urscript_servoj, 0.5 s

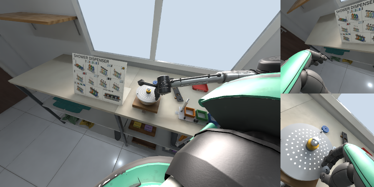R joints 75 87 -98 137 34 -83 107, 355 -347 110, 0 0 -100, 68 -74 0, 12, tips 16 34 124, 24 60 125, 6 62 125, -10 41 58, -21 40 53. L joints 89 66 -52 132 79 -100 60, 380 196 391, 0 0 -100, -100 0 0, 96, tips 15 12 123, 21 -106 124, 4 -106 125, -13 -107 122, -28 -104 102. Torso joints 357. Base. Head -32 45. Camera 82 -43 555, 58 -37 -72, -53 -85 2
servoj([1.3038, 1.5174, -1.7027, 2.3836, 0.5989, -1.4491, 1.8734]) # right
rq_move(222) # right
set_thumb([0.016, 0.034, 0.124]) # right
set_index([0.024, 0.060, 0.125]) # right
set_middle([0.006, 0.062, 0.125]) # right
set_ring([-0.010, 0.041, 0.058]) # right
set_little([-0.021, 0.040, 0.053]) # right
servoj([1.5500, 1.1508, -0.9122, 2.3115, 1.3777, -1.7520, 1.0529]) # left
rq_move(0) # left
set_thumb([0.015, 0.012, 0.123]) # left
set_index([0.021, -0.106, 0.124]) # left
set_middle([0.004, -0.106, 0.125]) # left
set_ring([-0.013, -0.107, 0.122]) # left
set_little([-0.028, -0.104, 0.102]) # left
set_torso([0.357])
set_base([0.000, 0.000, 0.0000])
set_head([-0.5566, 0.7847])

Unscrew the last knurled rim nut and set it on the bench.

servoj([1.1776, 1.8141, -1.6062, 2.3159, 0.9252, -0.6061, 0.6620]) # right
rq_move(255) # right
set_thumb([0.016, 0.053, 0.117]) # right
set_index([0.022, 0.050, 0.121]) # right
set_middle([0.005, 0.052, 0.121]) # right
set_ring([-0.011, 0.042, 0.057]) # right
set_little([-0.022, 0.042, 0.051]) # right
servoj([1.5501, 1.1515, -0.9119, 2.3124, 1.3775, -1.7522, 1.0529]) # left
set_base([0.000, 0.000, 0.0001])
